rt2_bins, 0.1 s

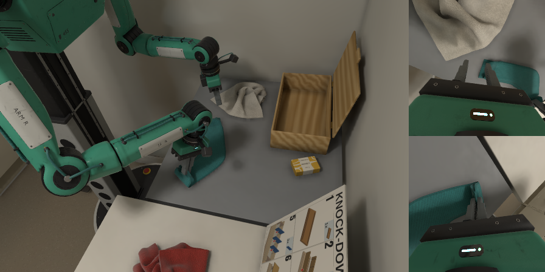R 394 -126 863, -22 -31 -93, -54 -75 38, 4. L 419 200 900, 10 0 -99, 39 -92 4, 40. Camera 706 -623 1616, -29 63 -72, 95 28 -13

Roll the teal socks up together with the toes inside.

0 134 137 125 128 128 128 255 128 128 128 128 128 128 162
